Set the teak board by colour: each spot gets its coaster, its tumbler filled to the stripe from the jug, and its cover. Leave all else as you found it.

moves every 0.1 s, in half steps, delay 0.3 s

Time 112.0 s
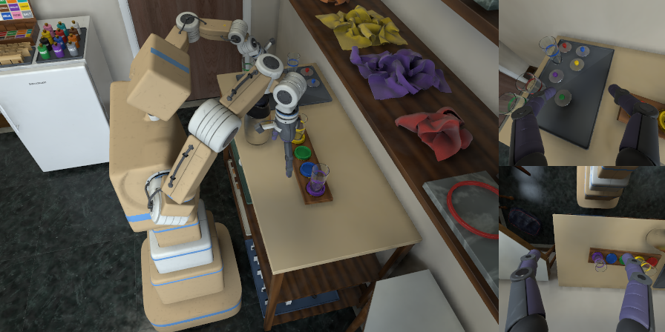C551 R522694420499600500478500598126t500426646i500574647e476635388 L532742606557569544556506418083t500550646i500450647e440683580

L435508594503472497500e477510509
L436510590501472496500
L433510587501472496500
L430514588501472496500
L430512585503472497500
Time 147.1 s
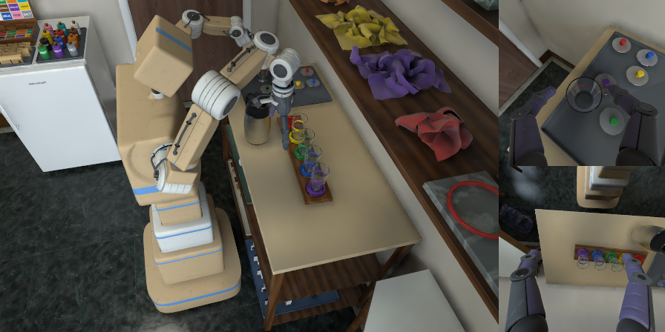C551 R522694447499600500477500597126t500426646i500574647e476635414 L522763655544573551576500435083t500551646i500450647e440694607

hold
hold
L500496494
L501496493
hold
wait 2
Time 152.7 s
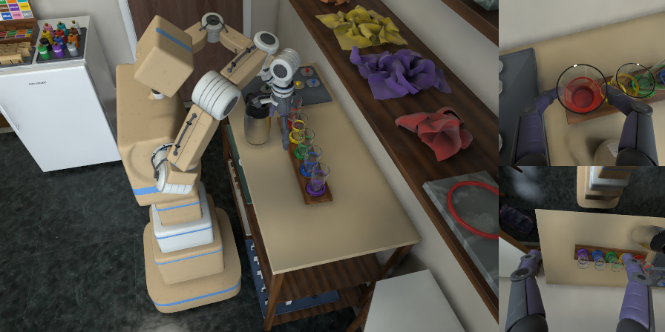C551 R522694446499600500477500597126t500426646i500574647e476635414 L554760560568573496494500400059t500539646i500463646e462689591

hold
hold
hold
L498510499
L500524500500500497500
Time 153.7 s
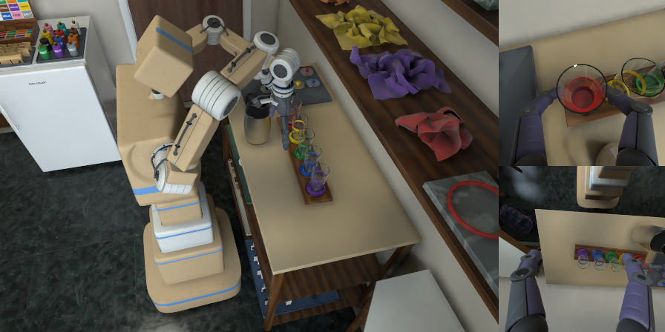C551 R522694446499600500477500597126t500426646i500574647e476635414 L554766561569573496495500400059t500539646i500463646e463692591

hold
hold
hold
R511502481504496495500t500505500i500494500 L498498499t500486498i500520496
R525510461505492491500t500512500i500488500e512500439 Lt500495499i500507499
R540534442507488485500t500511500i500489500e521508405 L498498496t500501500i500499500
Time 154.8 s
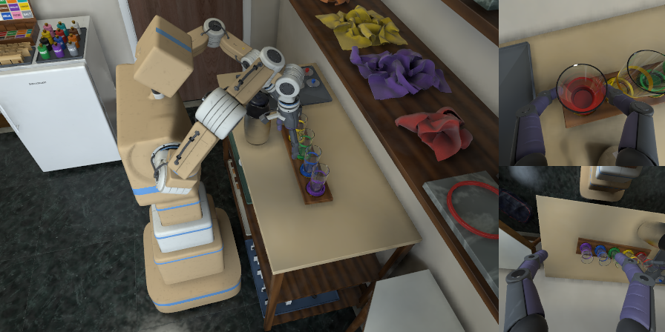C551 R529701437508600505470497595106t500438646i500560647e480637396 L554770561569572496494500400063t500541646i500461646e463695591

R550572432507484480500t500507500i500489500e526572417
R551570431505484478500t500508500i500488500e521578420 L498490499
R554564428505486478500t500508500i500488500e516582426 L497470500
R554554428504488480500t500508500i500488500e508578436 L500444497496496499500
R545536438504490483500t500508500i500488500 L503432484481484494500
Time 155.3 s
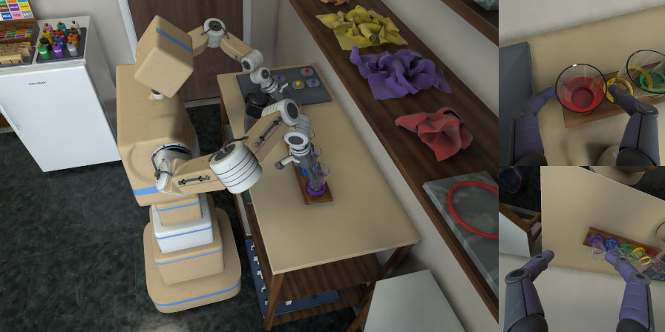C551 R544721420523596516455496589078t500449646i500543647e488652370 L554770560569572496494500400083t500550646i500450647e463695591

R533520452503492487500t500510500i500488500 L508434472468472488500
R518506476t500512500i500487500 L505456478474476491500
Rt500512500i500487500
R499496502498500499500t500512500i500489500
Rt500513500i500494500
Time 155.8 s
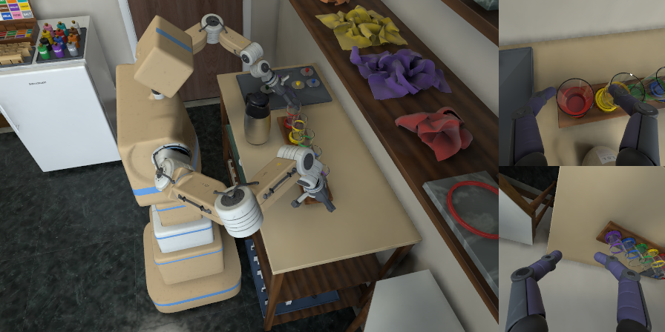C551 R557734404535590524446499584047t500462646i500526647e489669354 L555757557572569495505488401083t500550646i500450647e462690592

Rt500513500i500496500
Rt500504500i500497499
R496494502t500506497i500488495
R495494503t500502499i500498499 L497498503
R495494503t500508498i500492497 L496498505
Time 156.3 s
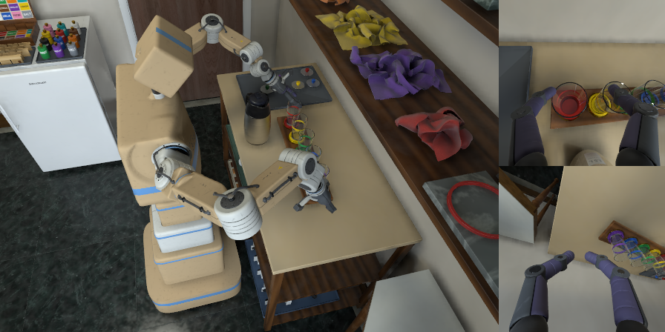C551 R558734403536590524445500584013t500482646i500512647e489669354 L556756556574568495509483402083t500550646i500450647e462690592

Rt500512496i500487493
Rt500512495i500484492
Rt500498502i500507503
Ri500508503 L500490494491494498500t500509500i500491500
L504474477471478491500t500520500i500480500
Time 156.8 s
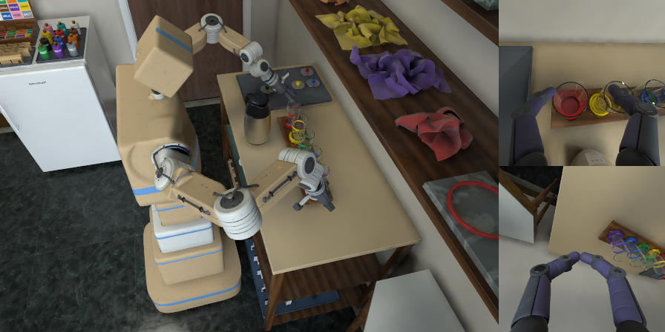C551 R558734403536590524445500584000t500491644i500503644e489669354 L556756557574568495509483402083t500550646i500450647e461690592

L507460464454464487500t500520501i500479501
L507454458444460486500i500485499
L505456460441462486500t500505500
L501458462441464486500t500504499
L499458465439466488500t500502499i500499500e504514501
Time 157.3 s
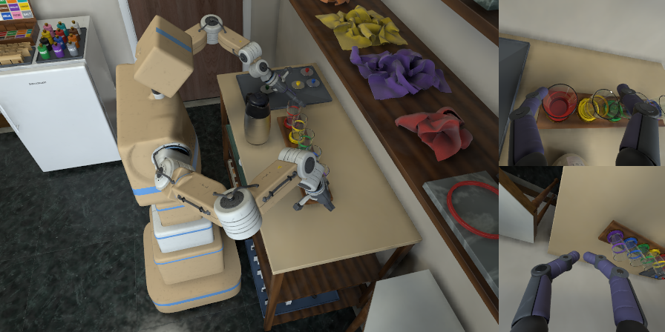C551 R558734403536590524445500584005t500489646i500510646e489669354 L557751553578562494521465409119t500568647i500433647e461692593

L497458463437468488500
R497496500 L496458465437470488500
L495460466435470489500
L492462469434472491500
L489462470434474491500
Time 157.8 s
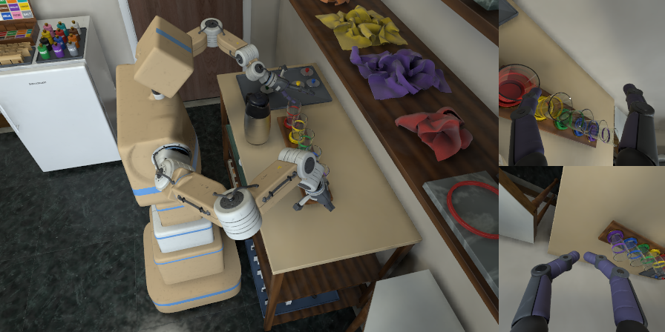C551 R558734403536590524445500584006t500488646i500510646e489669354 L558740543587549491538422449126t500574646i500426646e462696593

L488462471436476492500
L487464473434478494500
L484464476433480492500
L483464477431480494500e500524497
L481464479431482494500e500522494
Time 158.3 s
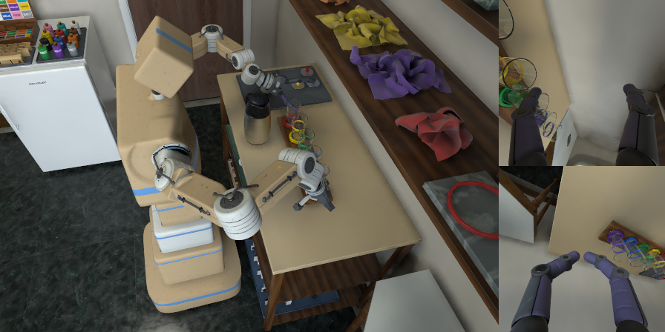C551 R558734403536590524445500584006t500488646i500510646e489669354 L557731534593534489536407511126t500574646i500426647e462702593

L481466479430482495500
L479468482430484495500
L477468483432486497500
L478468486432486497500
L476470488432486497500
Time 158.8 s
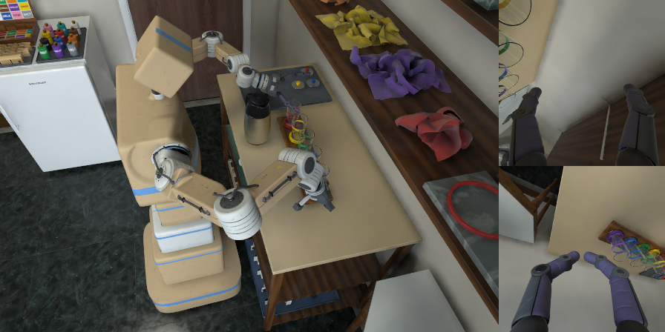C551 R558734403536590524445500584006t500488646i500510646e489669354 L553722528597522488524430568126t500574646i500426647e462709592

L476472488432488497500
L475474489432490497500
L477476493439492498500
L481480497454494498500
L487484500469496497500
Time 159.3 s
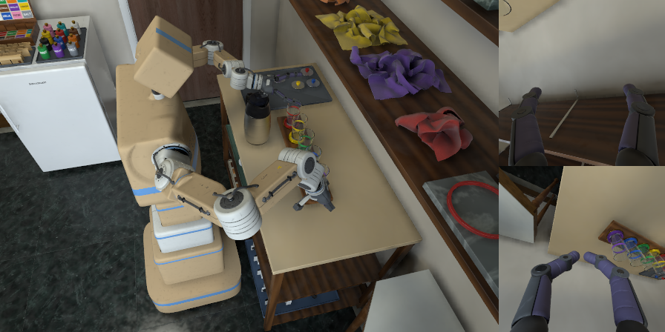C551 R558734403536590524445500584006t500488646i500510646e489669354 L548715524599512490512483598126t500574646i500426647e461718590

L494490500486498498500e507488498
Le503494500
hold
hold
hold
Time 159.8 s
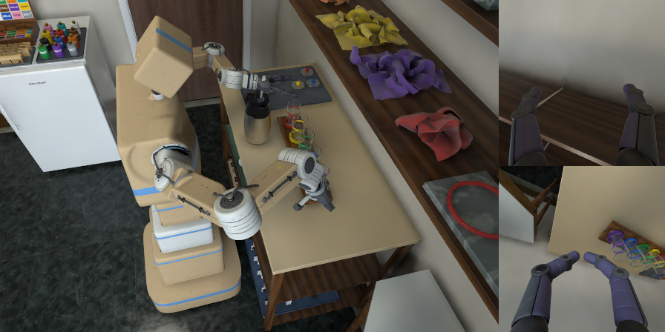C551 R558734403536590524445500584006t500488646i500510646e489669354 L545711523599508491507520598126t500574646i500426647e462719589

B499499502
B496495511
B490488526
B485481542
B480474554
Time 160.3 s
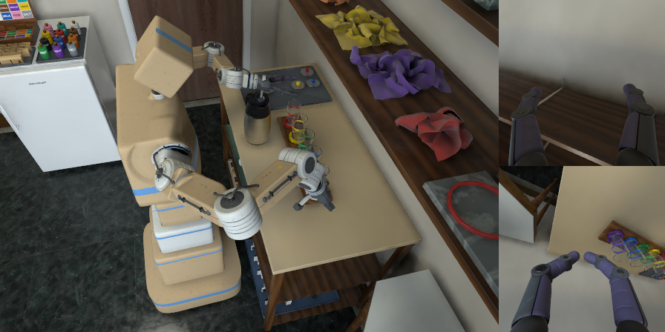C551 R558734404536590524445500584006t500488646i500510646e489669354 L545711523599508492507520598126t500574646i500426647e462719589

B477469564
B474465573
B474465575
B473465576
B474466572
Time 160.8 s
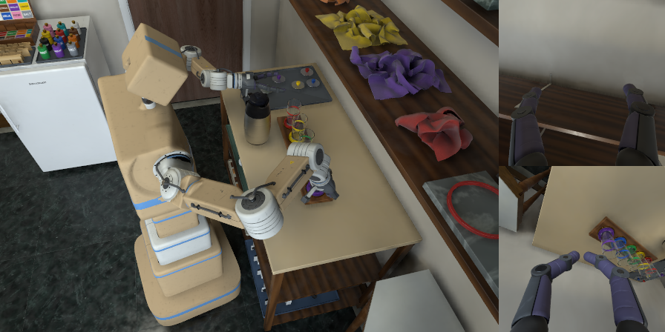C551 R561734415531590530431500572006t500488646i500510646e501669353 L527711530599507509489519598126t500574646i500426647e437719581

B477470563
B481475552
B485482539
B491489525
hold
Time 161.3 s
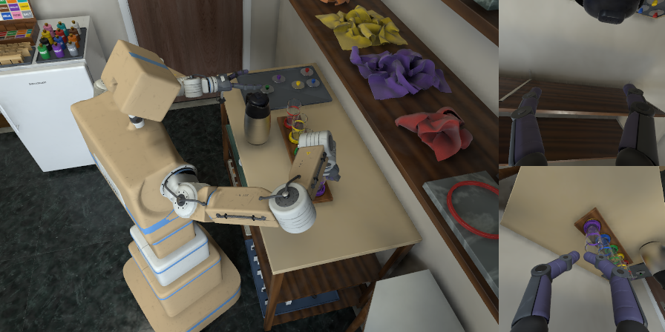C551 R563734431523590537415500553006t500488646i500510646e520669357 L501711534594507534465519592126t500574646i500426647e401719561

hold
hold
hold
hold
hold
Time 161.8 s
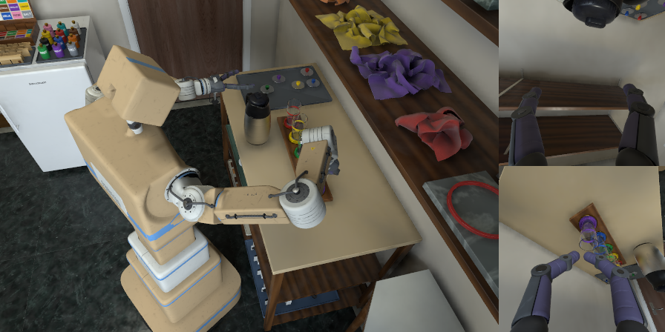C551 R563734436520590538412500548006t500488646i500510646e526669360 L495711535591508540460520589126t500574646i500426647e390719553

hold
hold
L497520497
L497546497e517480499
L496570502
L495584503
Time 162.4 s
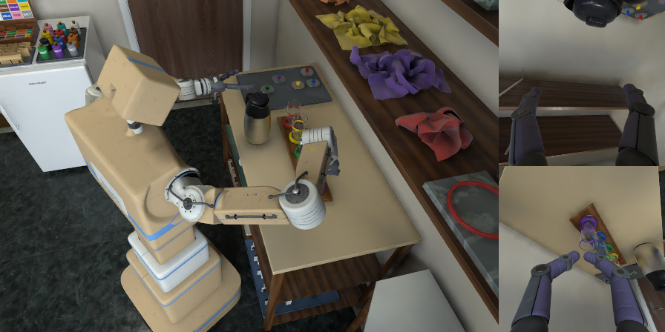C551 R563734435521590538412500548006t500488646i500510646e526669359 L495711534592507540460519589126t500574646i500426647e391719553

L495592503
L495596503500496497500e508560475
L496592502e505552475
L496584502
L496566502
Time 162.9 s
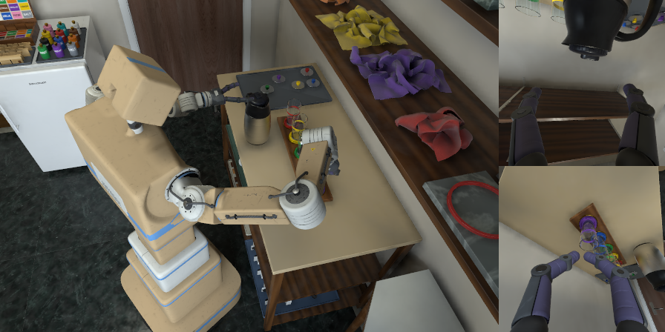C551 R563734435520590538412500548006t500488646i500510646e526669359 L495729535592508539460519590126t500574646i500426647e394723551

L494550500
L496526499
hold
hold
hold
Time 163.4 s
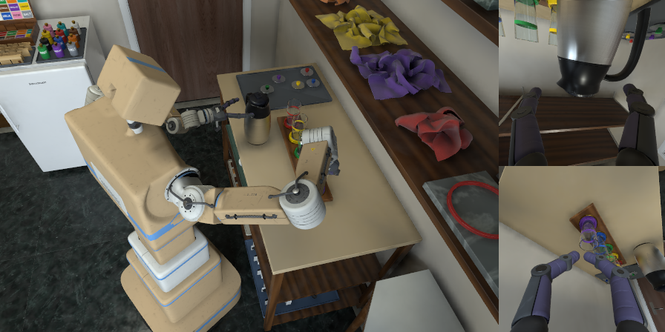C551 R563734435521590538412500548006t500488646i500510646e526669359 L495749535591507540459520589126t500574646i500426647e394734546

hold
hold
L516500509500498500500
L537504516
L550506522500496500500
L554504523e532486493
